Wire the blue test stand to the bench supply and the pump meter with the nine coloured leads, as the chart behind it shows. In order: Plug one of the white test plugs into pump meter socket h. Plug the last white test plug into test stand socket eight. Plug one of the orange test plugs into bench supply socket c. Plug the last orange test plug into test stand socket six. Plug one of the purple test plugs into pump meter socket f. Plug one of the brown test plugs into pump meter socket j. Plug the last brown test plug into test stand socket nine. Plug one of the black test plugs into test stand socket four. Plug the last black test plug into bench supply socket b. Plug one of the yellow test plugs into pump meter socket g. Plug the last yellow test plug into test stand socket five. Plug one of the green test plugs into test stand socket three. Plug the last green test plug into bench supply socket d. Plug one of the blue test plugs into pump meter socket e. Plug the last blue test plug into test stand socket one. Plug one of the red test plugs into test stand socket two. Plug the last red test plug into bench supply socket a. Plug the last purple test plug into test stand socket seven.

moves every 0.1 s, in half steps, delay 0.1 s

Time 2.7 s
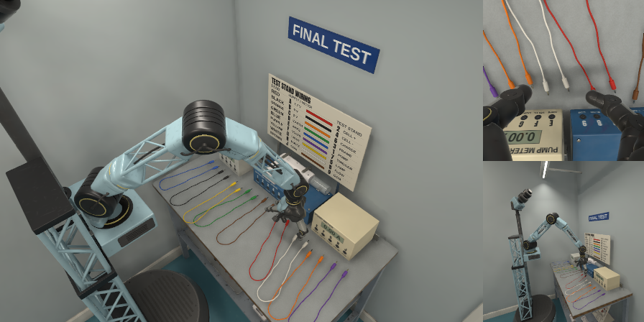C544 R544796457502600502443500582075t500442676i530625657m500541670r470625657e472639428

R504544506t500510495m500490495
R500522500t500511490m500490499
R498508500t500511486m500493500
Rt500510486m500495500
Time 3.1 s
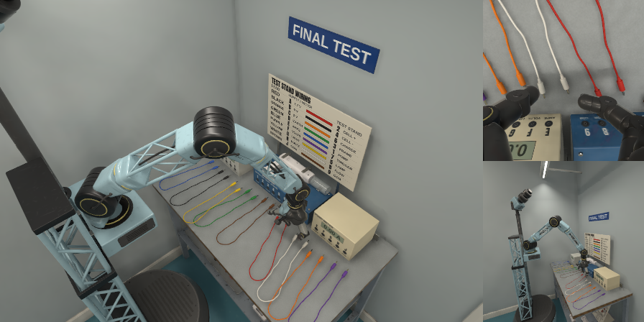C544 R546805459503600502443500582050t500455672i530625657m500528660r470625657e477646431

Rt500510491m500495500
Rt500508496
Rt500506500
Rt500505501
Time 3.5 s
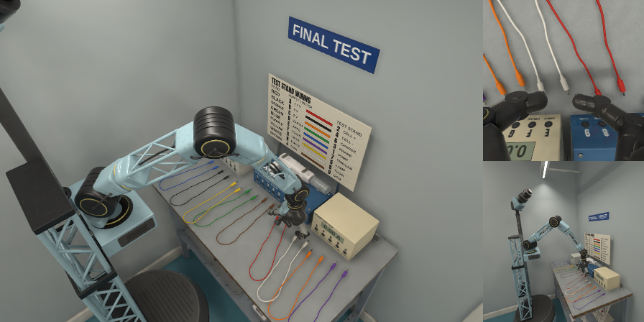C544 R546805459503600502443500582030t500468657i530625657m500521660r470625657e477646431

Rt500506501
R500506500t500506500
R502520500t500502500
R504540500t500501498i500499501m500496498r500499501
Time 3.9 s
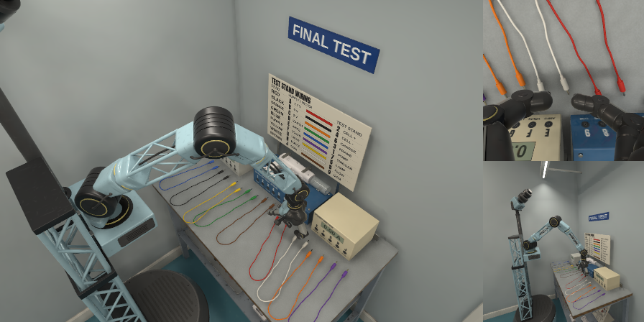C544 R546806459503600502443500582023t500474658i530625657m500521660r470625657e477646431

R504564500502502500500t500500499i500501500m500500499r500501500
R504576502t500501500i500500501m500499500r500500501
R504576502t500502501m500502501
R502562502
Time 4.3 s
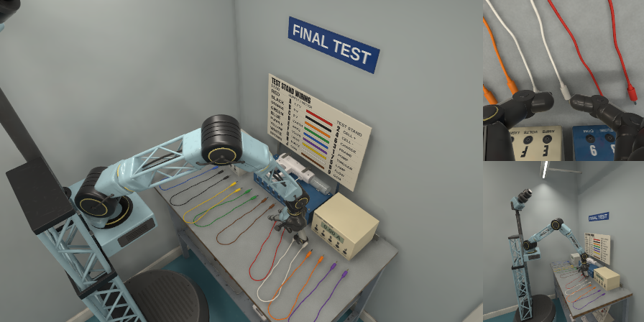C544 R547817459503600502444499583021t500475658i530625657m500519659r470625657e482654432

R500544500i500501499r500501499
R500524500t500501500
R500510500
hold
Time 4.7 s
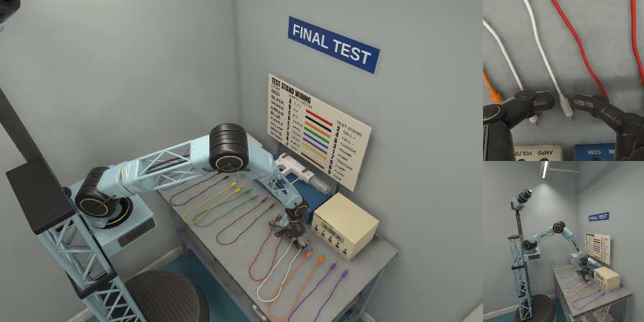C544 R547828460503600503444499583020t500477658i530624657m500520660r470624657e486662433

hold
hold
R500502500
R500506500
R500508500
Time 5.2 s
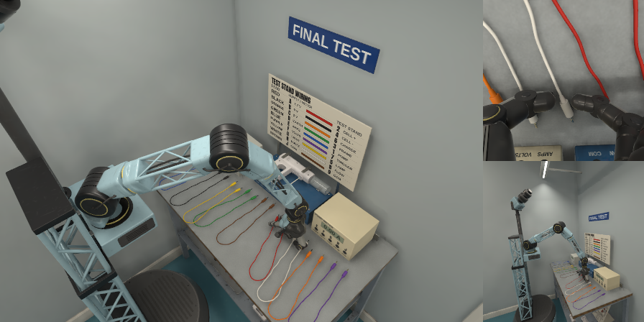C544 R547828460503600503444500583020t500477658i530625657m500520660r470625657e486662433

R500508500
R498508500
R498508500
R500500500
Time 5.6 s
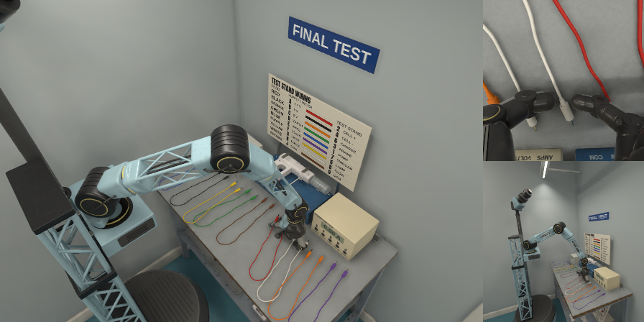C544 R547829460503600502444500583020t500477658i530625657m500520660r470625657e486663433

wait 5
R498502500
hold
R498504500
hold
hold
R498498500
R496494498
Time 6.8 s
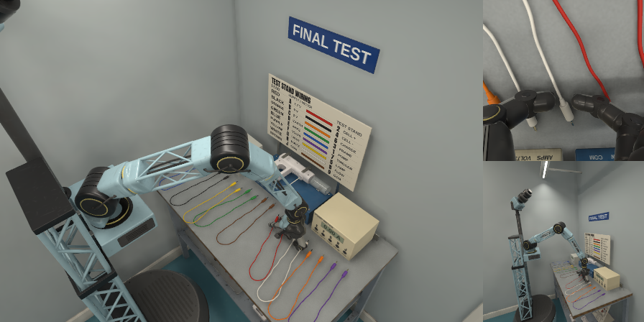C544 R547829460503600502444500583020t500477658i530625657m500521660r470625657e486663433

hold
hold
hold
Rt500502500m500498500
Rt500505500m500495500
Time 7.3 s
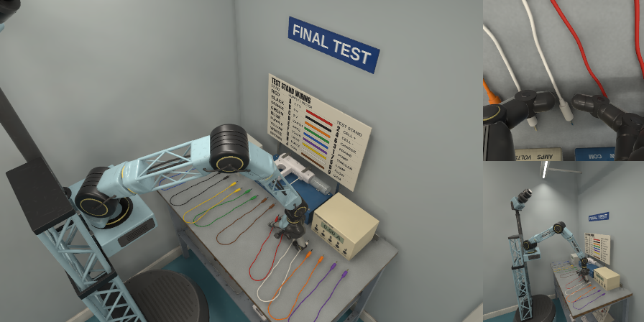C544 R547829459503600503444500583020t500477658i530625657m500521660r470625657e486663433

Rm500495500
Rt500504500m500495500
Rt500504500m500495500
Rm500495500
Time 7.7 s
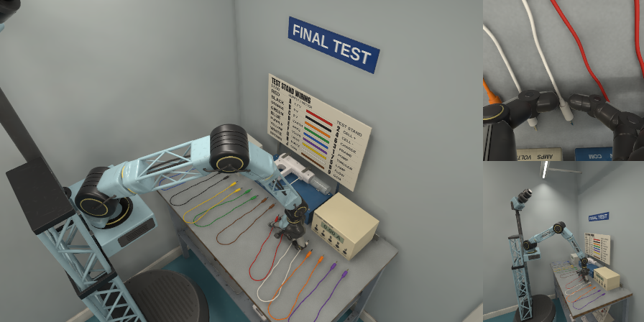C544 R547829459503600503444500583011t500482658i530625657m500516660r470625657e486663433

Rt500504500m500495500
Rt500504500m500495500
Rt500504500m500495500
Rt500505499m500498500
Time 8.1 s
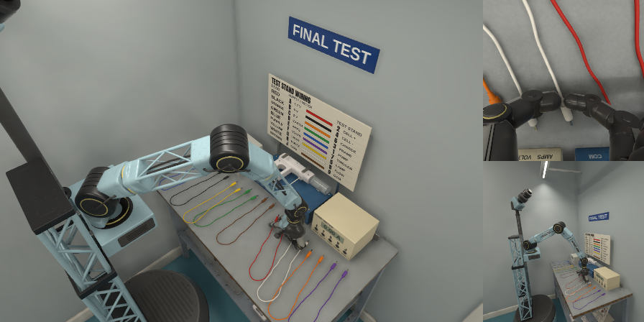C544 R547829459503600503444500583001t500485658i530625657m500510660r470625657e486663433

Rt500501499m500498499
Rt500504497i500497503m500494496r500497503
Ri500493506r500493506
hold
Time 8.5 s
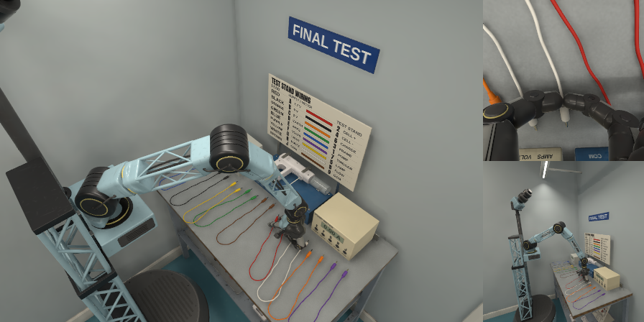C544 R547829459503600503444500583000t500487659i530624657m500509660r470624657e486662433

Ri500495504m500493497r500495504
R498496500i500494505m500492496r500494505
R498482500t500505497i500492506r500492506
R500462500t500504498i500492506m500494497r500492506
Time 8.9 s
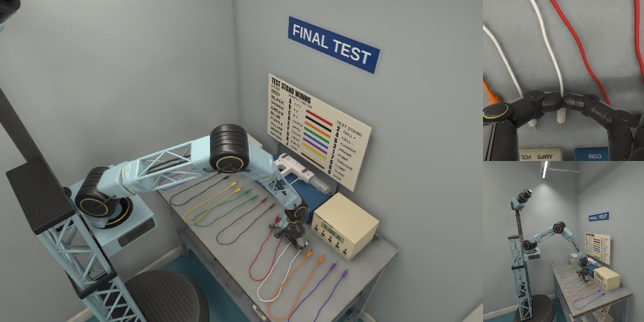C544 R547828459503600503444500583000t500487658i530618663m500508660r470617664e486662433

R500424496
R498396490500502500500i500495503r500495503
R497390472502504498500i500496503m500493496
R495408452502506496500t500505497i500495503m500492495r500497502
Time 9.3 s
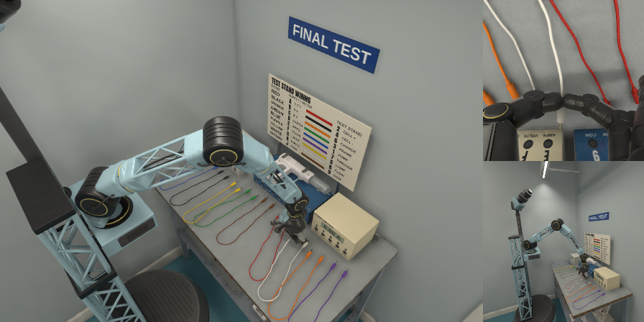C544 R546815458504600503444500583000t500487658i530609669m500508660r470609670e481652431

R492438426504510494500t500506497m500491495r500495503
R489456412506512494500t500506496i500499500m500489494
R487446406506514494500t500507496i500498501r500498501
R489416412504512494500i500497502r500498501
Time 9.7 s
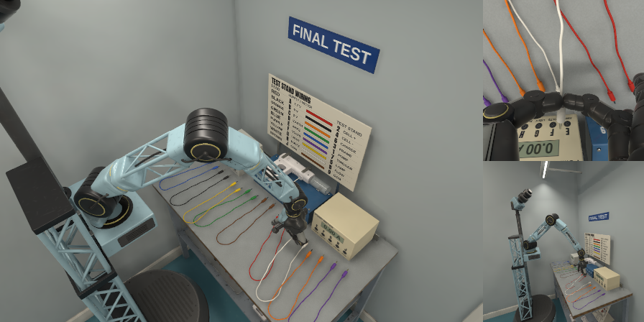C544 R545800445508600505450500586000t500487658i530604672m500508660r470603673e472640420

R490380424502510494500i500496502m500488493
R492358438502508494500t500508495r500498501
R494346448502508496500i500499500m500487492
R495342454504506496500i500498501r500498501
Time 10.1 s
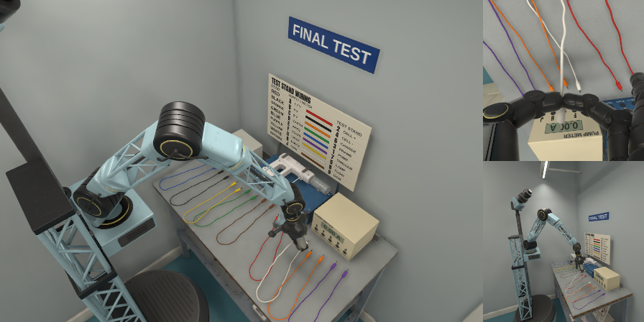C544 R543778429514599506456501590000t500487658i530600674m500508660r470601674e456625410

R495340458502506498500i500497501
R495340458502506498500
R497340462502506498500i500497501r500499500
R497340464502504498500i500497501r500499500
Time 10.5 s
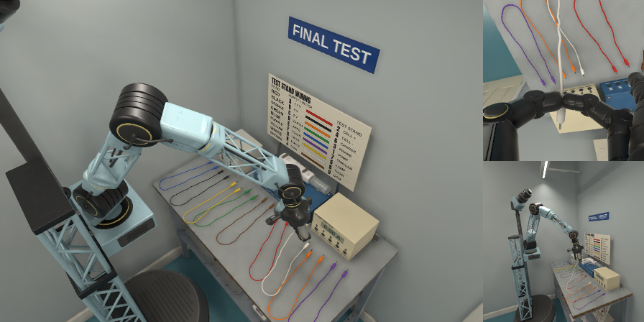C544 R542745420517598506461501592000t500487658i530597675m500508660r470600675e436610407

R499338470502504498500r500498500
R499338478r500497501
R500340484502502500500r500496501
R500344488
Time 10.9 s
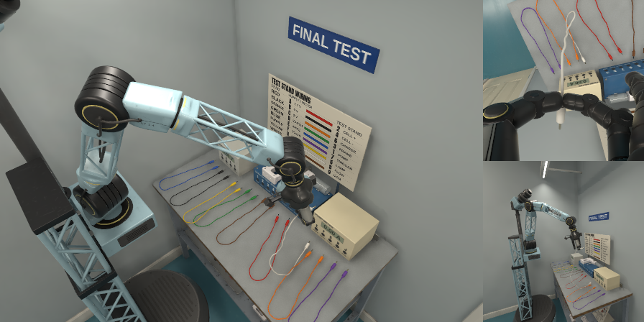C544 R541712413520598507463501593000t500487658i530595676m500508660r470597675e420601411

R502360494500502500500
R502378498
R502394500
R502400500
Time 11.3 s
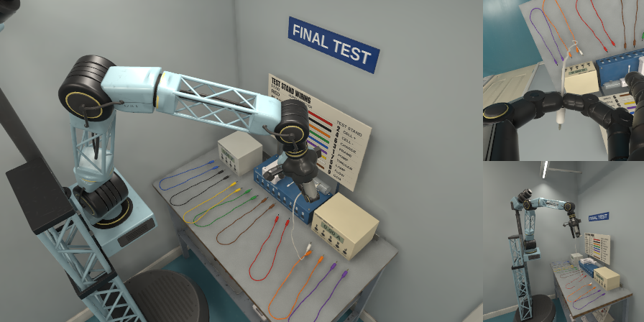C544 R541683412520598507465501594000t500487658i530595676m500508660r470594676e413597415

R502404502
R502404502
R502404502
R502404500
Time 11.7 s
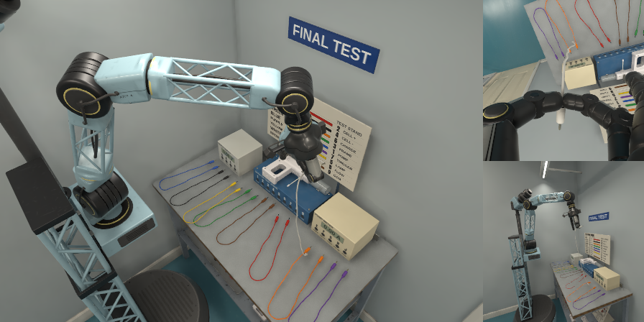C544 R541663412520598507465501594000t500487658i530595676m500508660r470594676e412596417

R502402500
R502398500
R502386500
R500376500
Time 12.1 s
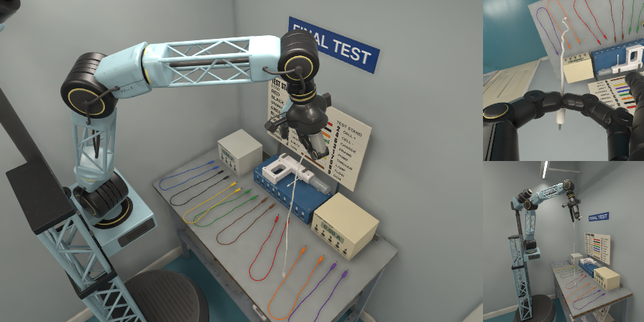C544 R541642412520598507465500594000t500487658i530595676m500508660r470594676e414597417

R500386500
R502408502
R502436502
R502460500
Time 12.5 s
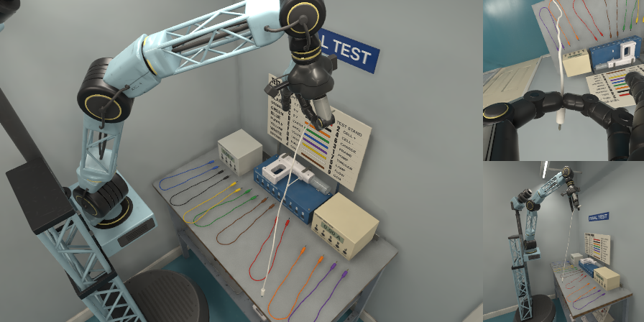C544 R541619412520598507465500594000t500487658i530595676m500508660r470594676e422601416

R500482500
hold
hold
hold
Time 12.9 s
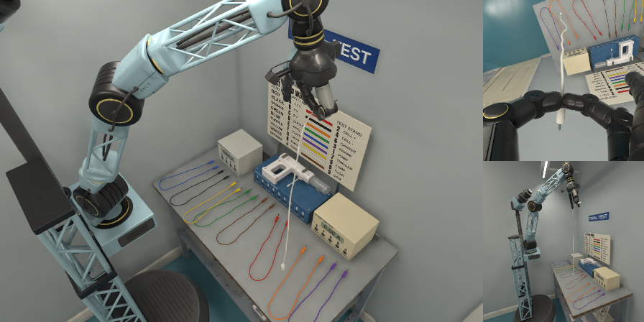C544 R541614412520598507465500594000t500487658i530595676m500508660r470594676e426602416

hold
hold
hold
hold
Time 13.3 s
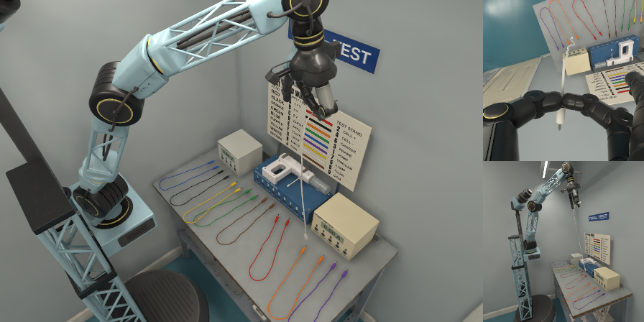C544 R541614412520598507465500594000t500487658i530595676m500508660r470594676e426602416

hold
hold
hold
hold
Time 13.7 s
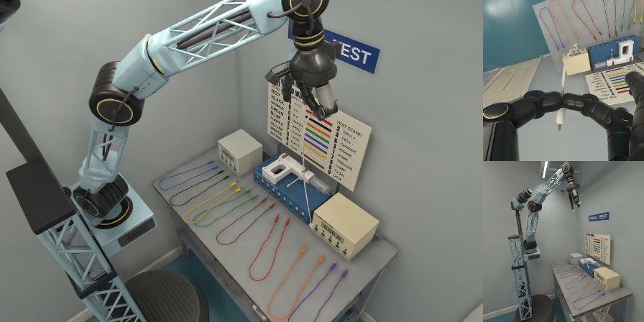C544 R541614412520598507465500594000t500487658i530595676m500508660r470594676e426602416

hold
hold
hold
hold
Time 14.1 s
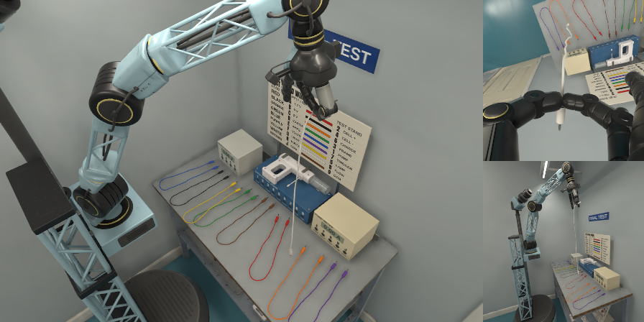C544 R541614412520598507465500594000t500487658i530595676m500508660r470594676e426602416

hold
hold
hold
hold
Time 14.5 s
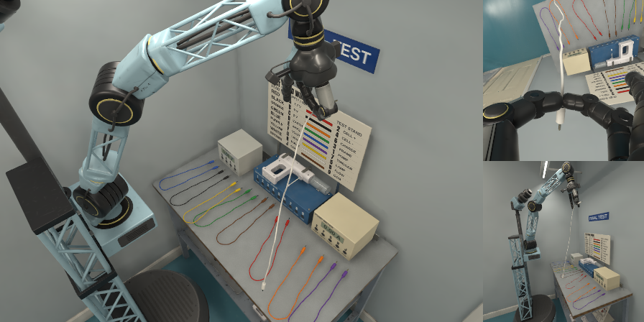C544 R541614412520598507465500594000t500487658i530595676m500507660r470594676e426602416

hold
hold
hold
hold
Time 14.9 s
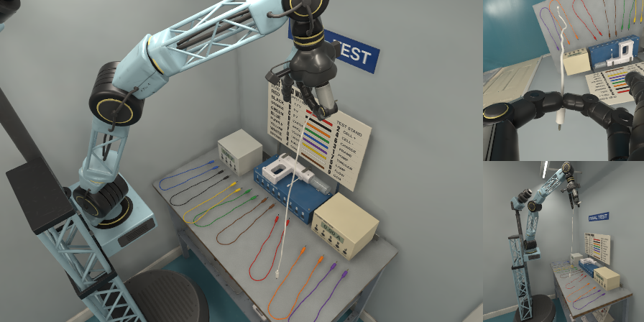C544 R541614412520598507465500594000t500487658i530595676m500507660r470594676e426602416

hold
hold
hold
hold
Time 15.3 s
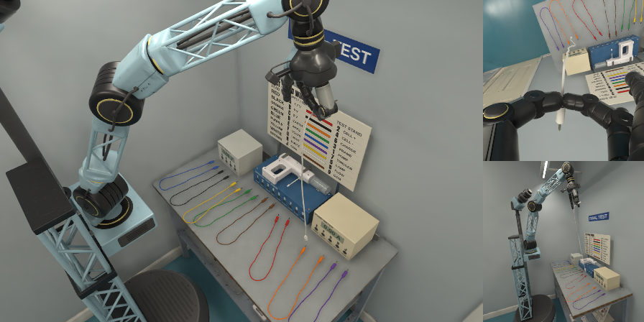C544 R541614412520598507465500594000t500487658i530595676m500507660r470594676e426602416

hold
hold
hold
hold
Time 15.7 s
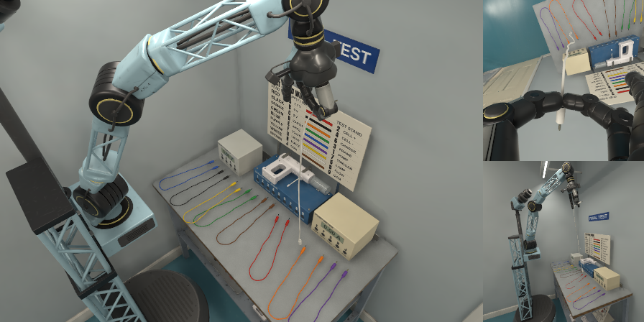C544 R541614412520598507465500594000t500487658i530595676m500507660r470594676e426602416

hold
hold
hold
hold
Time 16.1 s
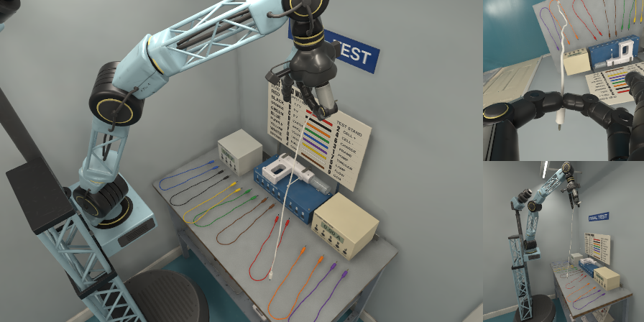C544 R541614412520598507465500594000t500487658i530595676m500507660r470594676e426602416

hold
hold
hold
hold
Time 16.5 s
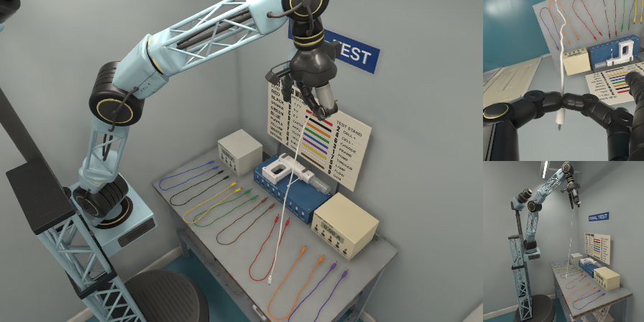C544 R541614412520598507465500594000t500487658i530595676m500507660r470594676e426602416

hold
hold
hold
hold
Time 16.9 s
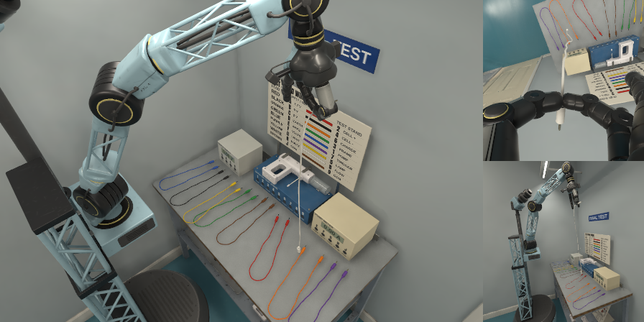C544 R541614412520598507465500594000t500487658i530595676m500507660r470594676e426602416

hold
hold
hold
hold
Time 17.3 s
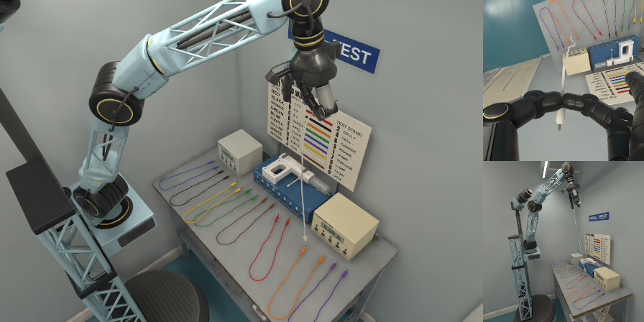C544 R541614412520598507465500594000t500487658i530595676m500507660r470594676e426602416

hold
hold
hold
R506516496498502504500
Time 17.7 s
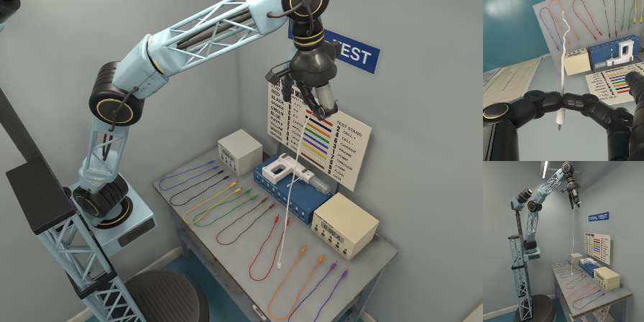C544 R541614412520598507465500594000t500487658i530595676m500507660r470594676e426602416

R512534490498504508500e520512489
R518546485498506510500e526516487
R517544483496506510500e526516491
R514540486496506510500
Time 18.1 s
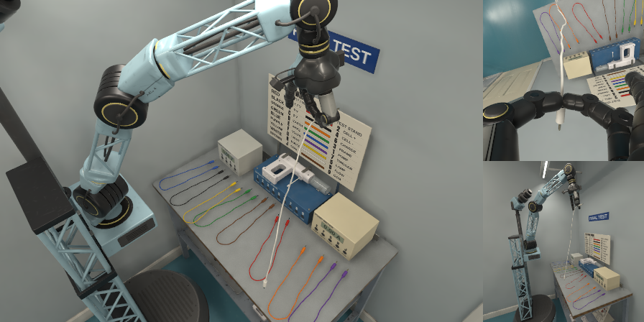C544 R543620410516599506467500594000t500487658i530595676m500507660r470594676e429604415

R514542488496506510500
R516544486496506508500
R515544484496506508500
R514540486496506510500
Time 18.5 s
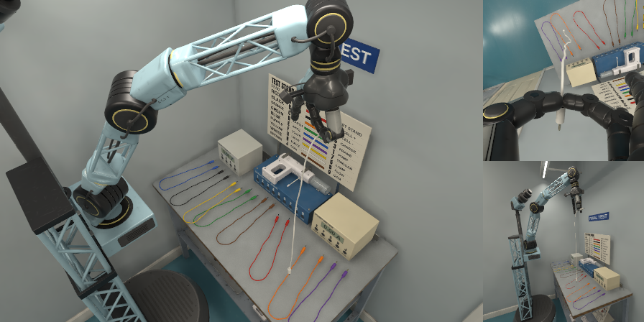C544 R546629407509600503471500596000t500487658i530595676m500507660r470594676e434607414

R516540488498506510500
R516544486498506510500
R514544486496506508500
R514540486498506504500
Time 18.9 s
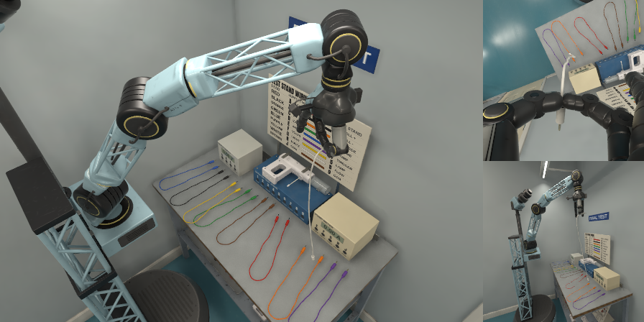C544 R549637404502600501475500597000t500487658i530595676m500507660r470594676e440611413

R514540488500506502500
R513542484500506500500
R512540486500506500500
R508524492
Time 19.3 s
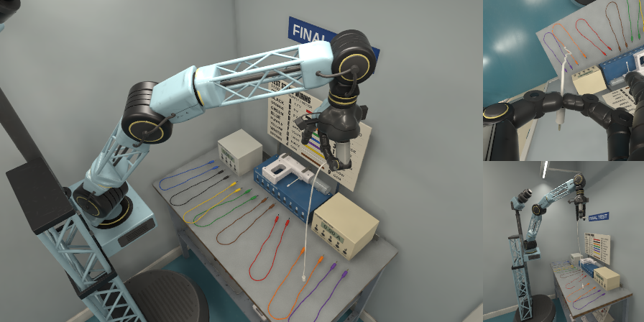C544 R552646401500600500480500598000t500487658i530595676m500507660r470594676e443613411

hold
hold
hold
hold
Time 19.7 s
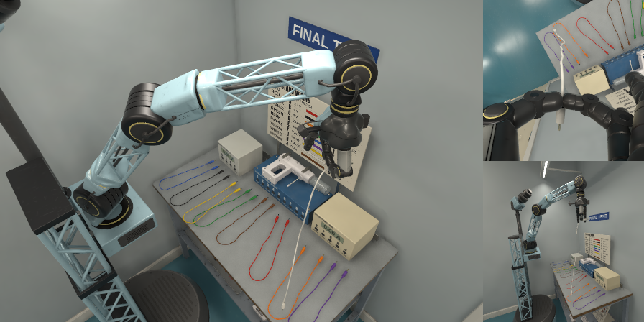C544 R553649399500600500481500598000t500487658i530595676m500507660r470594676e443614411

R500500500
hold
R492502504
R480506513
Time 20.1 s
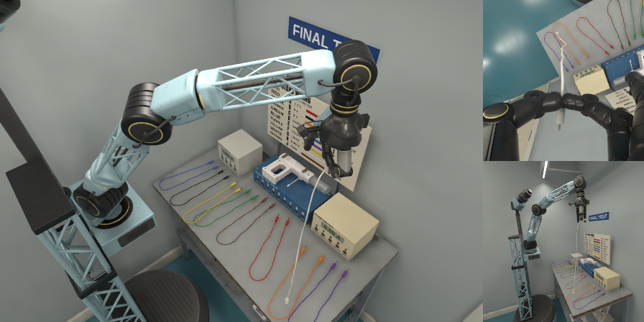C544 R553649400500600500481500598000t500487658i530595676m500507660r470594676e443613411

R463516521
R443532532500498500500
R433552538500496500500
R431576540500492500500
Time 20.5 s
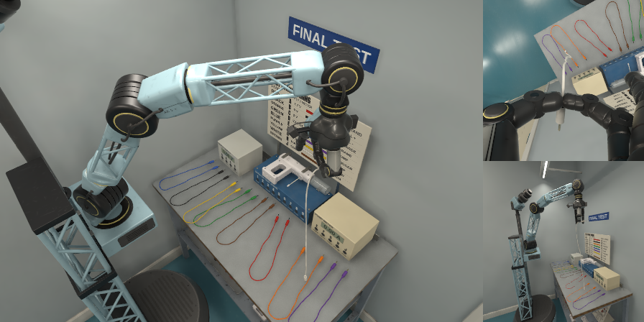C544 R546653403500600500481500598000t500487658i530595676m500507660r470594676e433607413

R433596538500490500500
R439608536502490500500
R441610534502488500500
R443610536502488500500e456482511
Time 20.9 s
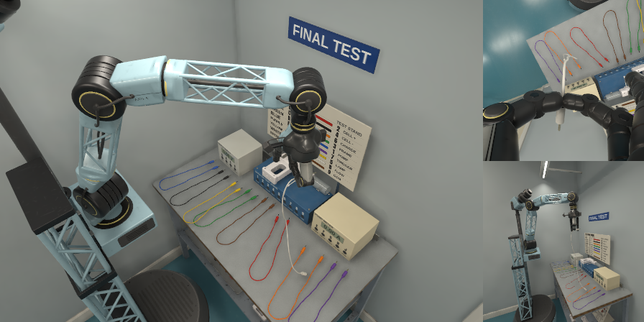C544 R533672411500600500475501597000t500487658i530595676m500507660r470594676e417598417

R445612536500488500500e464486509
R447612538500488500500
R451610542500488500500
R455610547502488500500
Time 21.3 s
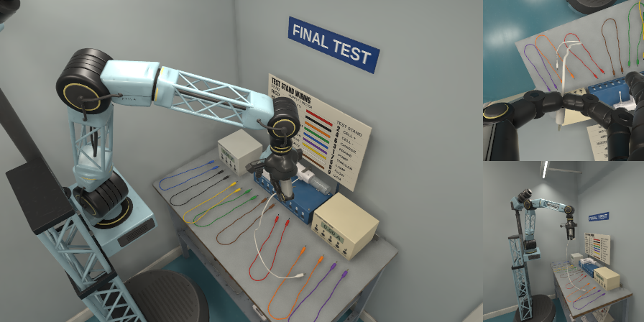C544 R522696419500600500466500594000t500487658i530595676m500507660r470594676e410595420

R458610551502488498500
R460610557500486498500
R462608561500486500500
R464606563500486500500
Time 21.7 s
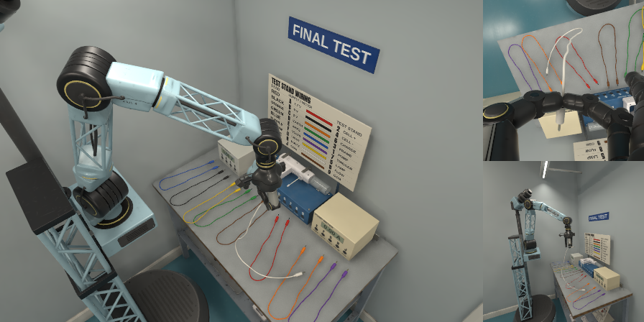C544 R513719429501600500458501591000t500487658i530595676m500507660r470594676e410595422

R470608561502488500500
R476610563502488498500e554522492
R486612562502488498500e570532492
R502612560500488500500
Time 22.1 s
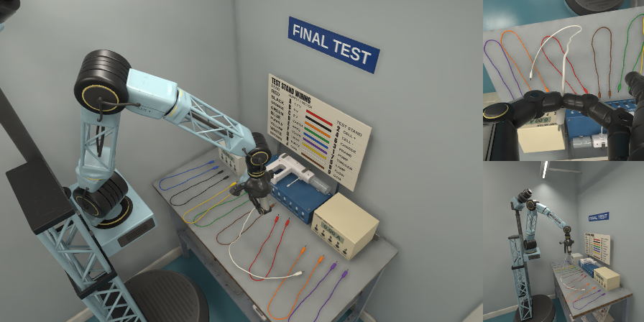C544 R506742442501600500450500587000t500487658i530595676m500507660r470594676e419598421

R518612559500490500500
R534610557500492498500
R546608553502492498500
R552606550502492498500
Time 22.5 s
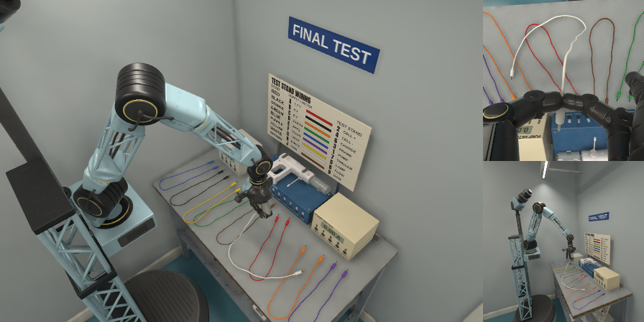C544 R509765454500600500444500583000t500487658i530595676m500507660r470594676e439609423

R556606550500494498500
R558606552500494498500
R556606550500494498500
R558606548500494498500
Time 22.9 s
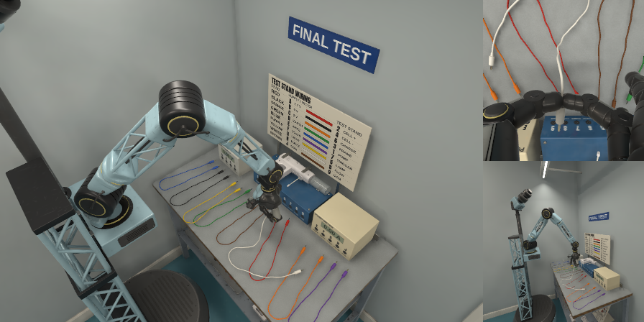C544 R520787465500600501440500580000t500487658i530595676m500507660r470594676e460625429

R558604550500494496500
R560602550500494496500
R558594550500494496500
R555578546
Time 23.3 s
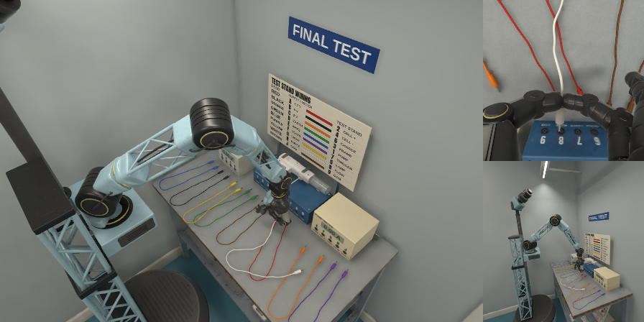C544 R531809476500600501436500577000t500487658i530595676m500507660r470594676e477645438

R549556540500498498500
R537534529
R525516517
R512504508
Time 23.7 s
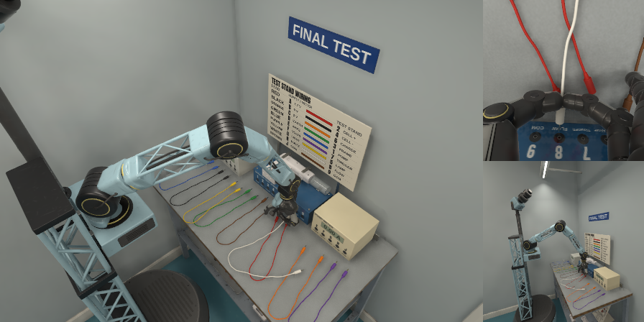C544 R540822484500600500434500575000t500487658i530595676m500507660r470594676e485659444

R504500502
R502500498502500498500
hold
R500498500
